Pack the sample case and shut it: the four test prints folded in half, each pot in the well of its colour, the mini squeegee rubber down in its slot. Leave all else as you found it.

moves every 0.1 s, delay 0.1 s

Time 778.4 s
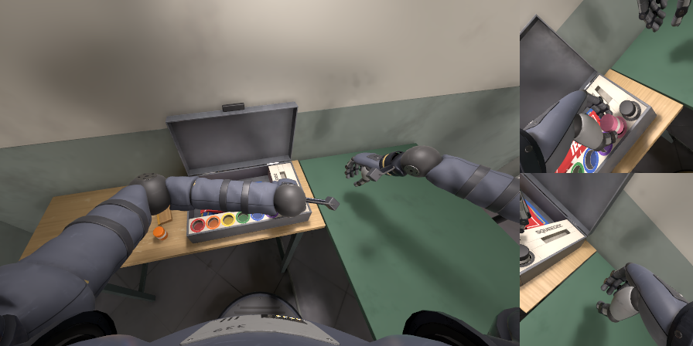C552 R581631348500600500464500593020t515529624i521565625m504564625r487565621l472566609e635565261 L524640330500600500488500401027t516476625i524434625m506435626r490457556l478458551e440592309 E500552

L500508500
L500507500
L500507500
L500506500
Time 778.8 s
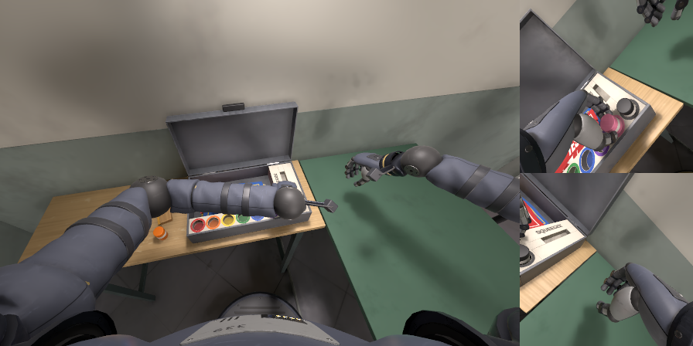C552 R581631348500600500464500593020t515529624i521565625m504564625r487565621l472566609e636565261 L525643330500600500488500401027t516476625i524434625m506435626r490457556l478458551e440594308 E500552

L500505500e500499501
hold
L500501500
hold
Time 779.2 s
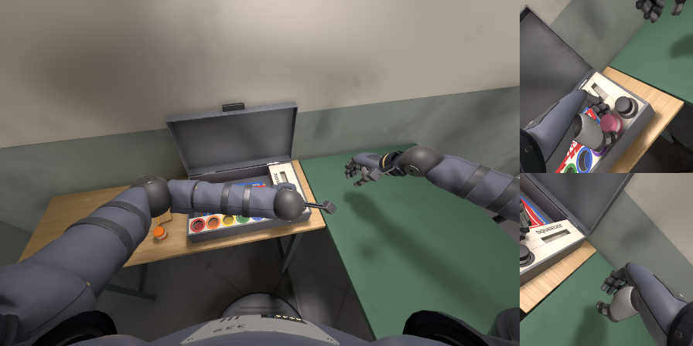C552 R581631348500600500464500593020t515529624i521565625m504564625r487565621l472566609e636565261 L525645330500600500488500401027t516476625i524434625m506435626r490457556l478458551e440593308 E500552

hold
Lt500493499i499503499m500503499
Lt500501500i500501500m500501500
Lt500502500i500499500m500498500
Lt500503500i500497500m500497500
Lt500503500i500496500m500496500
Lt500507500i500492500m500490500r500501502l500501501
Lt500507500i500490500m500488500r500503503l500501504
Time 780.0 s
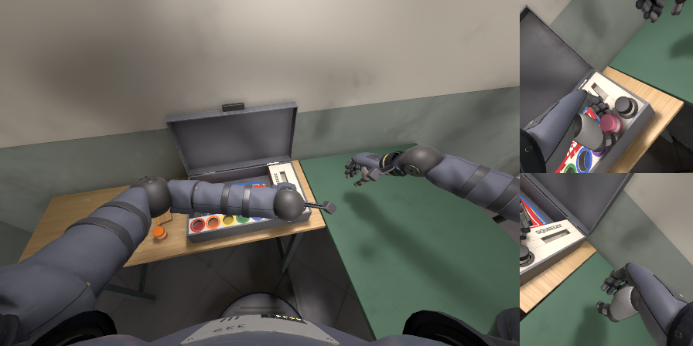C552 R581631348500600500464500593020t515529624i521565625m504564625r487565621l472566609e636565261 L525645330500600500488500401035t515480625i524430625m506431626r490457556l478458551e440594308 E500552

Lr500502506l500501503
Lt500502500r500501504l501501505
hold
Lr500500502l500500503
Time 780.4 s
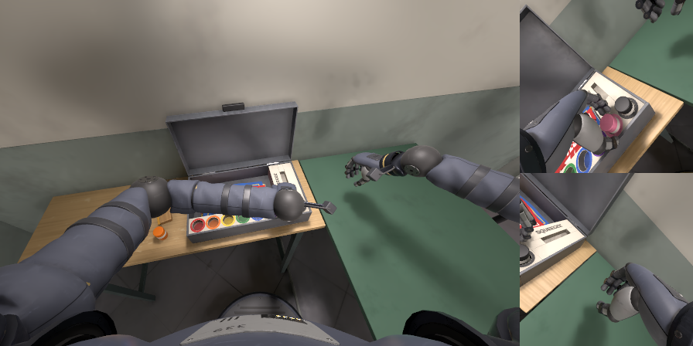C552 R581631348500600500464500593020t515529624i521565625m504564625r487565621l472566609e636565261 L525645330500600500488500401050t515486625i524421625m506420626r490460561l478460555e440594308 E500552

Lm500501500r500500502l500500502
Lr500500502
Lr500500502
Lr500500502l501500501
Lr500500502
Ll500501501
L499497500t500502500i500498500m500498500
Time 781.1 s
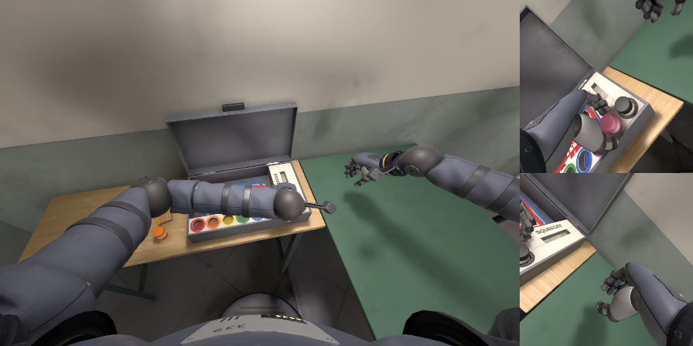C552 R581631348500600500464500593020t515529624i521565625m504564625r487565621l472566609e636565261 L525645330500600500488500401050t515486625i524421625m506421626r490460566l479461559e440594308 E500552

L499493500
L499487499
L498481499l501500500
L490481498
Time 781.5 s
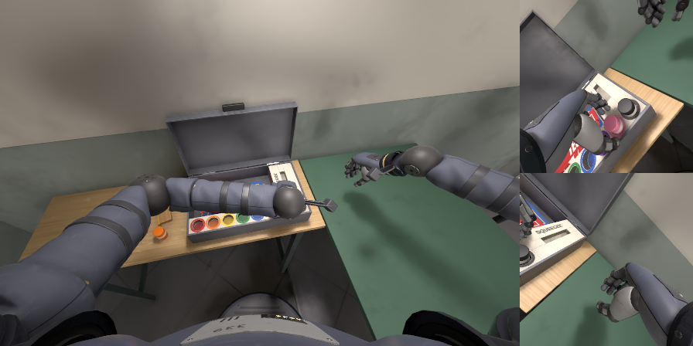C552 R581631348500600500464500593020t515529624i521565625m504564625r487565621l472566609e636565261 L524640329500600500488500401054t515488625i524419625m506419626r490460566l478461560e440592309 E500552

L478486496
L469492495e470494498
L466495494500499500500e468495496
L465497494500497500500e469496494
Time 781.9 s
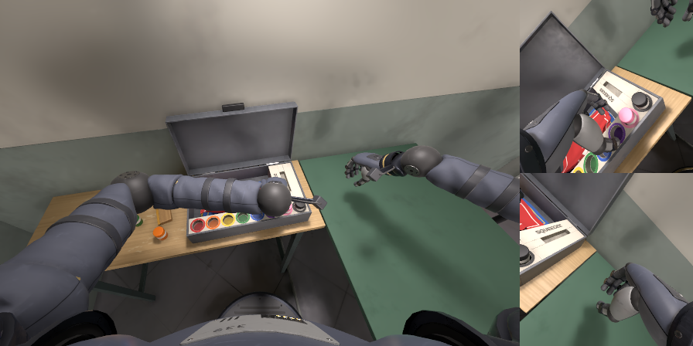C552 R581631348500600500464500593020t515529624i521565625m504564625r487565621l472566609e636565261 L513635328500600500488500401054t515488625i524419625m506419626r490460566l479461560e428590308 E500552

L465498493499495500500e470498492
L465498494499494500500e470498491
L464499494500494500500e470498489
L463499493500494501500e469497487
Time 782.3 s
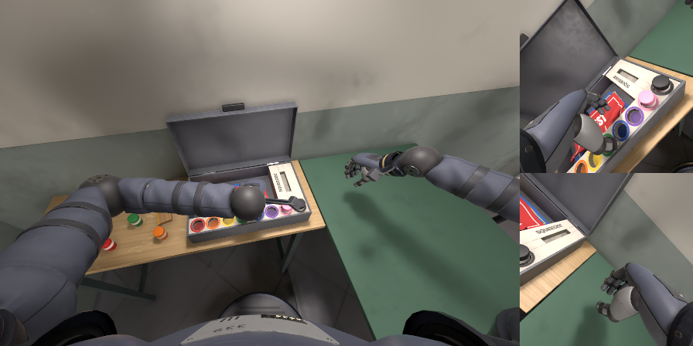C552 R581631348500600500464500593020t515529624i521565625m504564625r487565621l472566609e635565261 L499634325500600500495500400054t515488625i524419625m506419626r490460566l479461560e418589305 E500552

L462499493500494501500e468495486
L462499493500495500500e466494483
L461500493500495500500e465493480
L460500493500495500500e465491478
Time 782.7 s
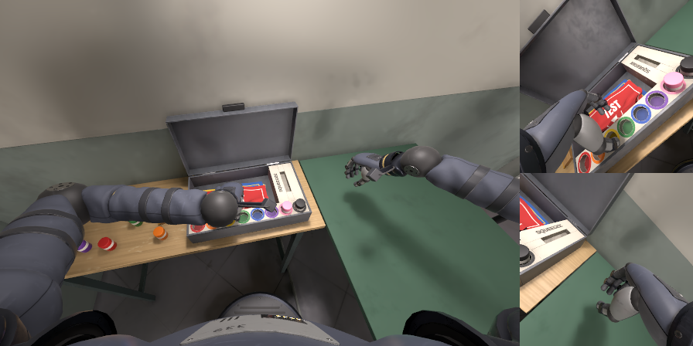C552 R581631348500600500464500593020t515529624i521565625m504564625r487565621l472566609e636565261 L483634322500600500503500400054t515488625i524419625m506419626r490460566l479461560e404587299 E500552

L459500493500495500500e465489476
L459500492500496500500e465486473
L458500492499496500500
L457500492499495501500
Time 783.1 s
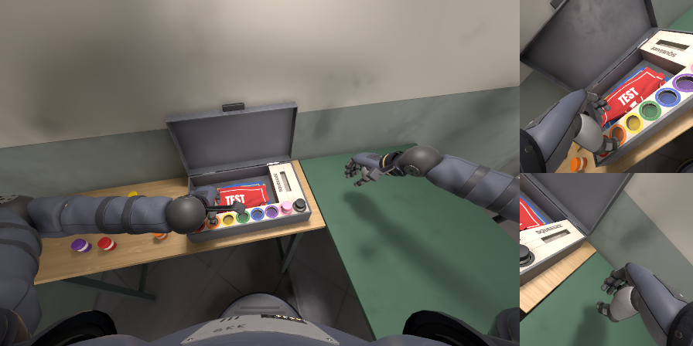C552 R581631348500600500464500593020t515529624i521565625m504564625r487565621l472566609e636565261 L463634319500600500511500401054t515488625i524419625m506419626r490460566l479461560e384580285 E500552

L457499493500495501500
L457499493500495500500
L456500492500495500500
L455500492500495500500
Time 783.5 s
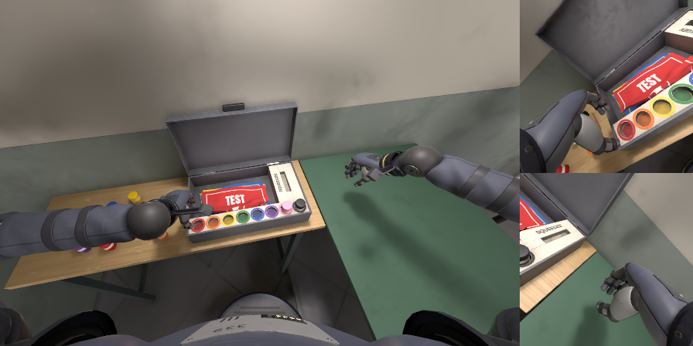C552 R581631348500600500464500593020t515529624i521565625m504564625r487565621l472566609e636565261 L444634316500600500519500402054t515488625i524419625m506419626r490460566l479461560e371572268 E500552

L454499492500495500500
L453500492500494500500
L453500492500494500500
L452500491500494500500
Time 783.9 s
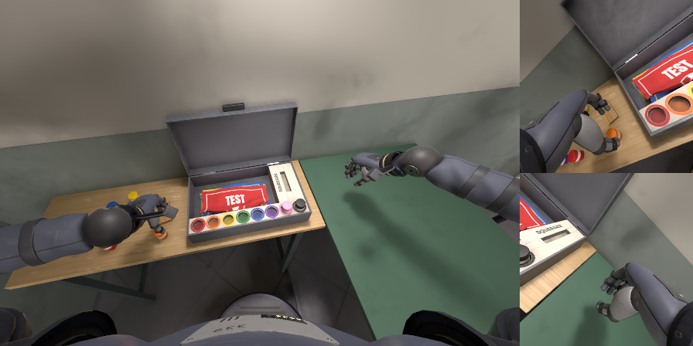C552 R581631348500600500464500593020t515529624i521565625m504564625r487565621l472566609e636565261 L426634313500600500526500403054t515488625i524419625m506419626r490460566l479461560e365562254 E500552

L451500491500494500500
L450501491500493500500
L449501491500493500500
L448502492500493500500e503480469
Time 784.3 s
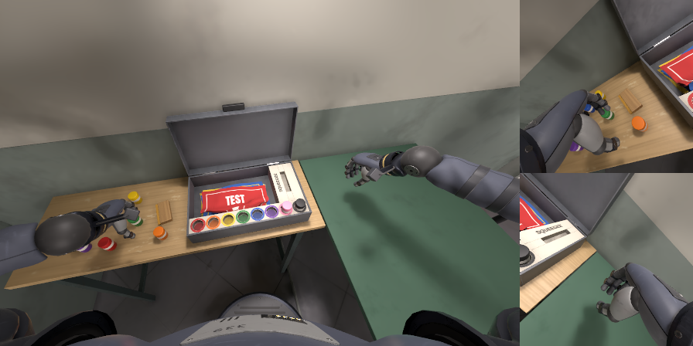C552 R581631348500600500464500593020t515529624i521565625m504564625r487565621l472566609e636565262 L405634309500600500535500406054t515488625i524419625m506419626r490460566l479461560e363549236 E500552

L447503492500493500500
L447505491500495500500
L447508491500497501500
L449512493500497501500
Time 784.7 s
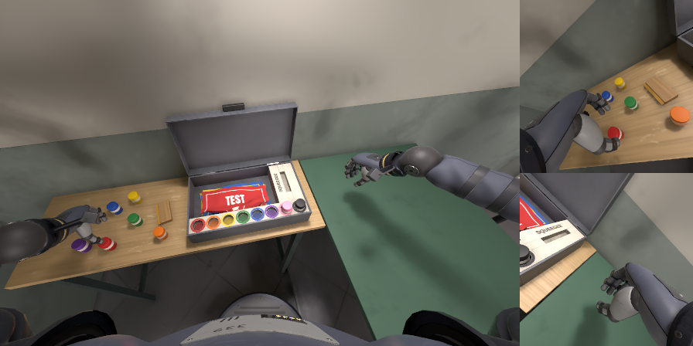C552 R581631348500600500464500593020t515529624i521565625m504564625r487565621l472566609e636565262 L382636305500600500542500409054t515488625i524419625m506419626r490460566l479461560e364541225 E500552

L451518494500497500500
L456520495500497500500
L463519495500497500500
L472515496
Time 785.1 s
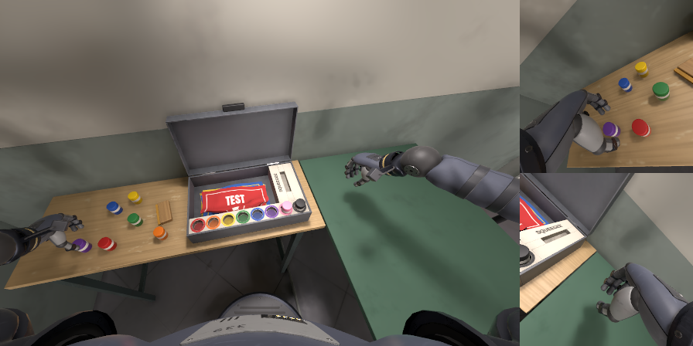C552 R581631348500600500464500593020t515529624i521565625m504564625r487565621l472566609e636565261 L360645302500600499547499412054t515488625i524419625m506419626r490460566l479461560e365540224 E500552

L480510498501498501500
L488506499
L495502500
hold
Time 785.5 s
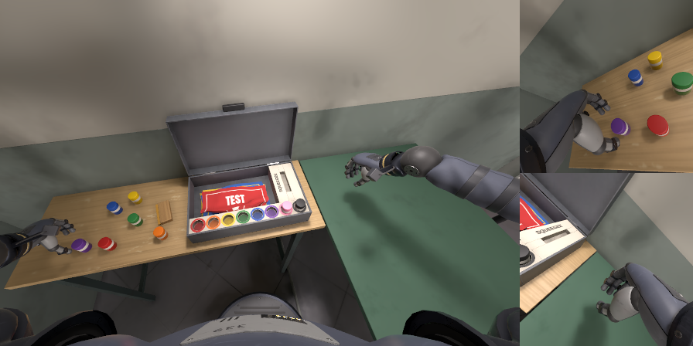C552 R581631348500600500464500593020t515529624i521565625m504564625r487565621l472566609e636565261 L354648302500600500548500412054t515488625i524419625m506419626r490460566l479461560e364541225 E500552

hold
hold
hold
L501500500
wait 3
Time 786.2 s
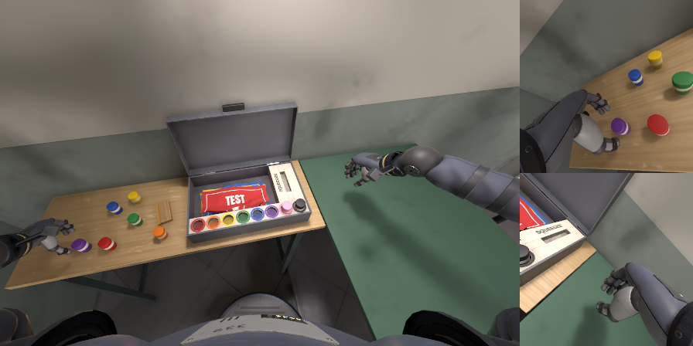C552 R581631348500600500464500593020t515529624i521565625m504564625r487565621l472566609e636565261 L354648302500600500548501412054t515488625i524419625m506419626r490460566l479461560e364541225 E500552

L500503500
L501507500
L501511500
L501514499
L501515500
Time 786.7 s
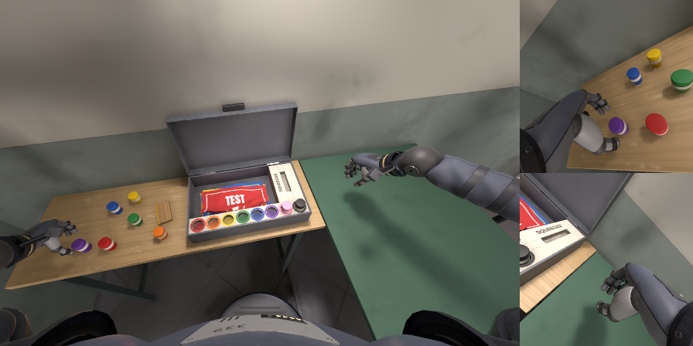C552 R581631348500600500464500593020t515529624i521565625m504564625r487565621l472566609e636565261 L354651302500600500548501412054t515488625i524419625m506419626r490460566l479461560e364544227 E500552

L501514500
L501512500
L500509499
L500504500
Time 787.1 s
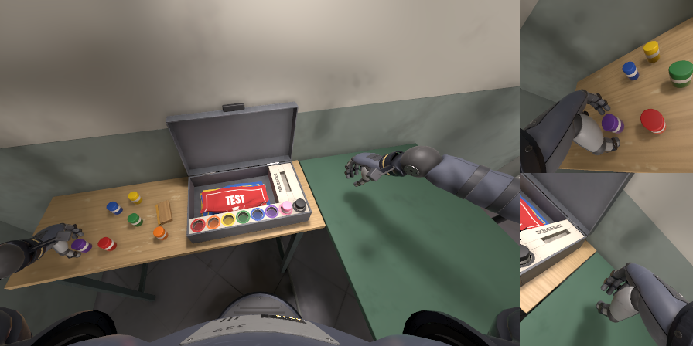C552 R581631348500600500464500593020t515529624i521565625m504564625r487565621l472566609e636565261 L355657302500600500548500412054t515488625i524419625m506419626r490460566l479461560e363547229 E500552

L501501500
hold
hold
Lt500496500i500504500m500505500
Lt500495500i500505500m500506500
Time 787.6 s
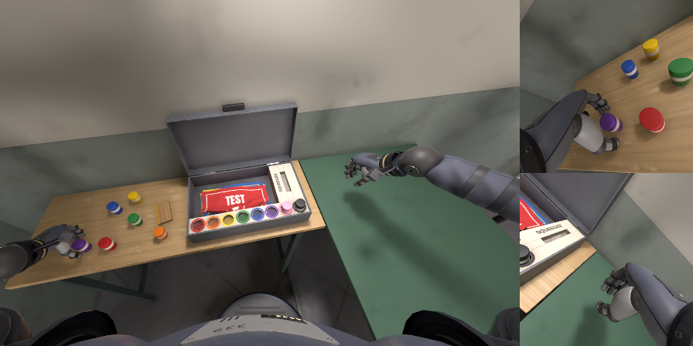C552 R581631348500600500464500593020t515529624i521565625m504564625r487565621l472566609e636565261 L355658302500600500548501412054t515488625i524419625m506419626r490460566l479461560e363547230 E500552

Li500505500
Lt500495500i500505500m500506500
Lt500495500i500505500m500506500
Li500505500m500506500
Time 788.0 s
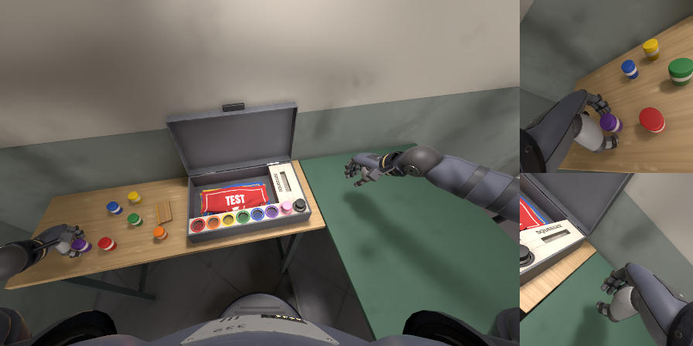C552 R581631348500600500464500593020t515529624i521565625m504564625r487565621l472566609e636565261 L355658302500600500548501412041t515482625i524425625m506427626r490460566l479461560e363547230 E500552

Lt500495500i500505500m500506500
Lt500495500i500505500m500506500
Lt500494500i500505500m500506500
Lt500499499i500505500m500501499
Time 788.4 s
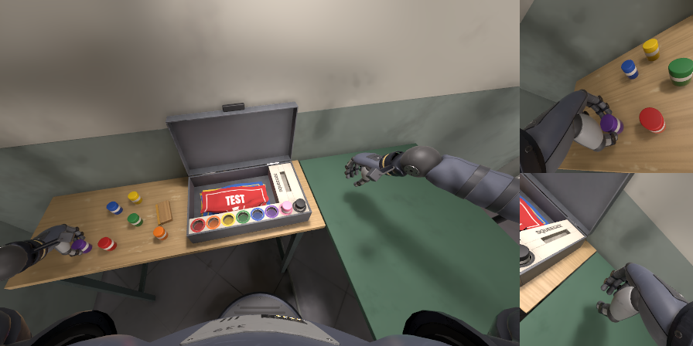C552 R581631348500600500464500593020t515529624i521565625m504564625r487565621l472566609e636565261 L355658302500600500548501412030t515477625i524431625m506433626r490460566l479461560e363547230 E500552

Lt500496499i500501500m500503499
Lt500491498i499502499m500504498r500500499l500500499
Lt501486498i499503499m500506498r500500497l500500497
Lt501489498m500505498l501500497
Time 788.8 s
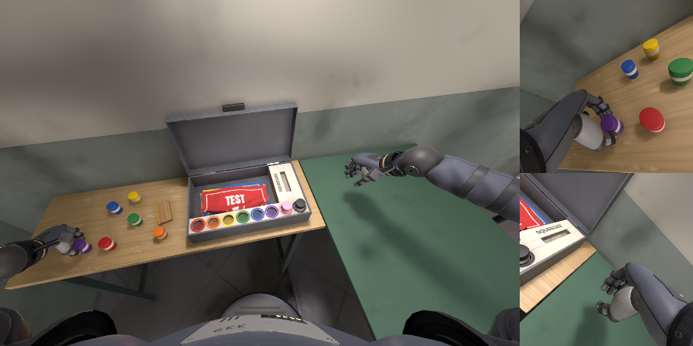C552 R581631348500600500464500593020t515529624i521565625m504564625r487565621l472566609e636565261 L355658302500600500548501412029t515477625i524433626m506434626r490460566l479461559e363547230 E500552

Li500504499r500500497
Lt500491498i500505499m500506498r500500497l501499497
hold
Lt500490498r500500497
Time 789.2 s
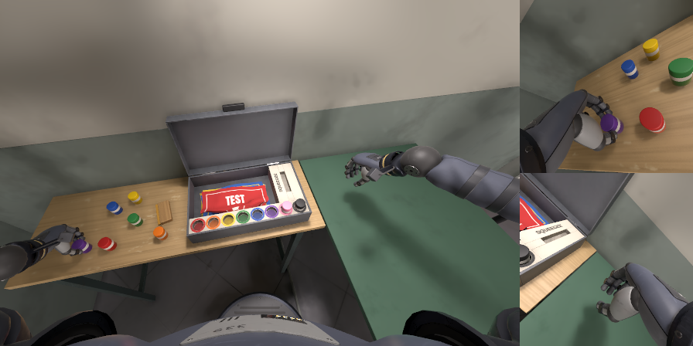C552 R581631348500600500464500593020t515529624i521565625m504564625r487565621l472566609e636565261 L355658302500600500548501412028t516476625i524432625m506434626r490460562l479461556e363547230 E500552

Lr500500497l500500498
L500499500t500489498l500500498
L500495500r500499497l500500498
L500490500l500499498
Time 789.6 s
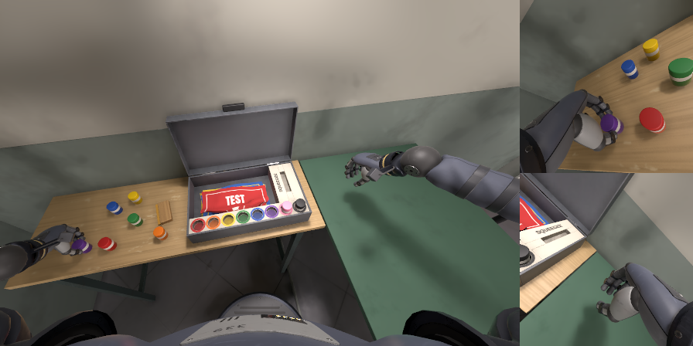C552 R581631348500600500464500593020t515529624i521565625m504564625r487565621l472566609e636565261 L355658302500600500548500412028t515476625i524433625m506434626r490460558l479460553e363547229 E500552

L500484500
L500478499i499505499r499499499
L505473500t501488498l500499499
L510471501t501488497m500507498r499498499
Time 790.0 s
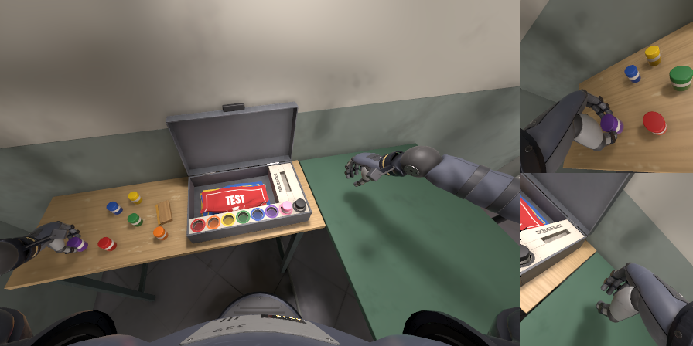C552 R581631348500600500464500593020t515529624i521565625m504564625r487565621l472566609e636565261 L355651302500600500548501412028t515476625i524433625m506434626r490459557l479459551e364543226 E500552

L520475503500502500500t501487497
L528479504499503500500
L534482506500504499500i499506498
L537484506500504499500
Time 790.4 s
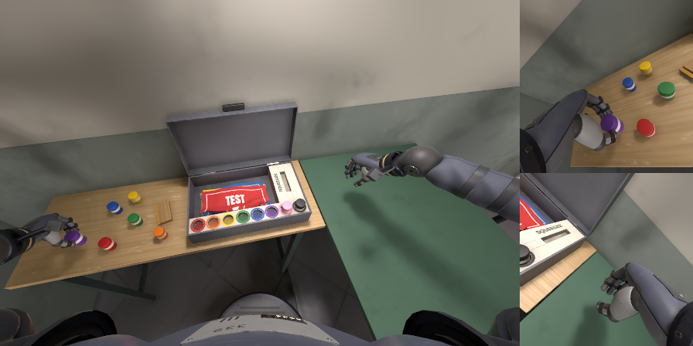C552 R581631348500600500464500593020t515529624i521565625m504564625r487565621l472566609e636565262 L363640303499600500546500411027t515476625i524432626m507434626r490457556l478458551e365538222 E500552

L541486506500504500500
L543488506500504500500e499507504
L546491507500503500500e497512509
L548493508500503500500e495514514
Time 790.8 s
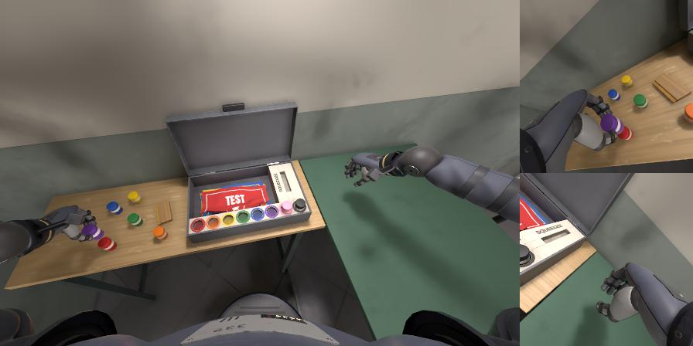C552 R581631348500600500464500593020t515529624i521565625m504564625r487565621l472566609e636565262 L380634305500600500541500409027t515476625i524433625m507434626r490457556l478458551e365538223 E500552

L550495509500505500500e495518521
L550497509500507500500
L551498508500507499500
L551498508500507499500
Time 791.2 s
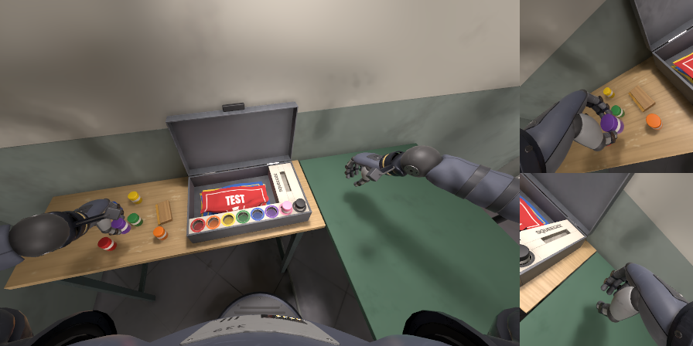C552 R581631348500600500464500593020t515529624i521565625m504564625r487565621l472566609e636565261 L404631309499600500533500406027t515476625i524433625m507434626r490457556l478458551e363548234 E500552

L551499508500507500500
L552500509500507500500
L552500509499506500500
L552500509499506500500
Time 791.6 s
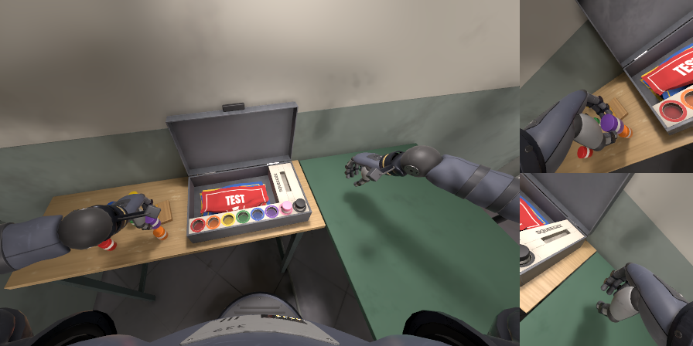C552 R581631348500600500464500593020t515529624i521565625m504564625r487565621l472566609e636565262 L426631313500600500523500403027t515476625i524433625m507434626r490457556l478458551e365561253 E500552

L552500509500506500500e521532552
L552500509500506500500e526530552
L553500509500506500500e532529551
L553500508500506499500e536527547
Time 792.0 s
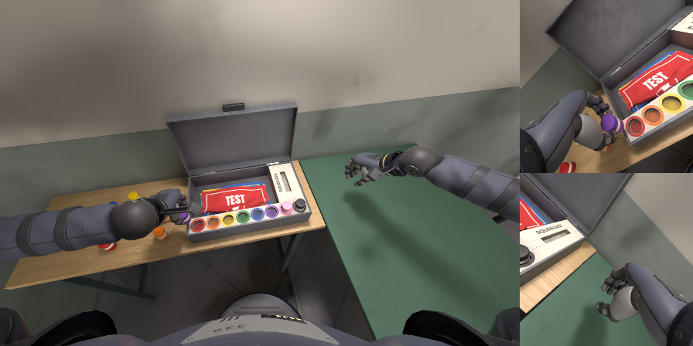C552 R581631348500600500464500593020t515529624i521565625m504564625r487565621l472566609e636565261 L446631316499600500516500401027t515476625i524433625m507434626r490457556l478458551e372572270 E500552

L553500508500506500500e540525544
L553500509500507500500e543521541
L553500509501507500500e545517537
L553501508501507500500e546515532
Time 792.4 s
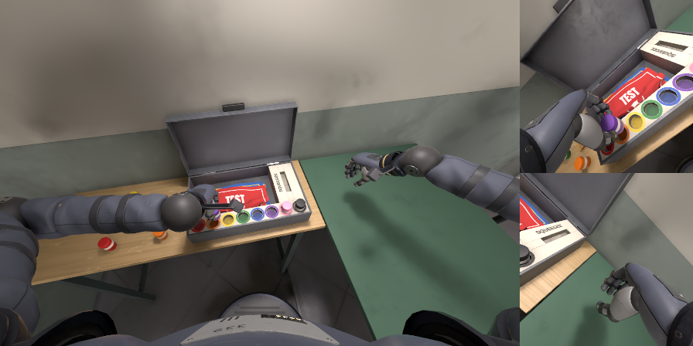C552 R581631348500600500464500593020t515529624i521565625m504564625r487565621l472566609e636565261 L472631320500600500505500400027t515476625i524433625m507434626r490457556l478458551e395584293 E500552

L553501508500508499500e546511528
L553502509500509499500e545508524
L552503509500506500500e548508521
L549505508e548509516
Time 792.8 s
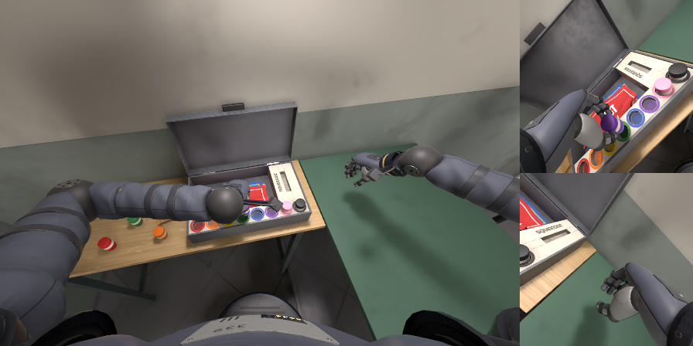C552 R581631348500600500464500593020t515529624i521565625m504564625r487565621l472566609e636565261 L495632324500600500494500400027t515476625i524433625m507434626r490457556l478458551e415589304 E500552

L539509506e539509509
L528513504e527508504
L517512503
L510507502
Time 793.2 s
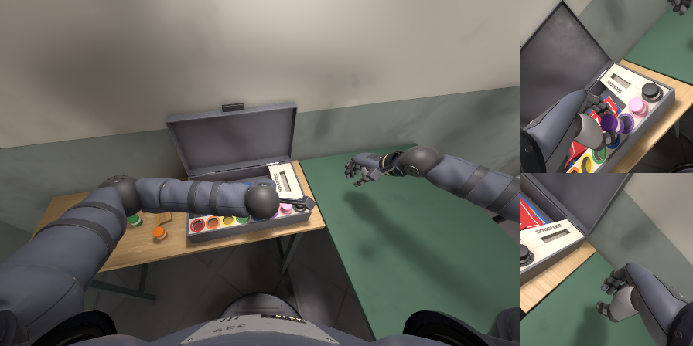C552 R581631348500600500464500593020t515529624i521565625m504564625r487565621l472566609e635565261 L510637326499600500493500400027t515476625i524433625m507434626r490457556l478458551e428592307 E500552

L504503501
hold
hold
hold
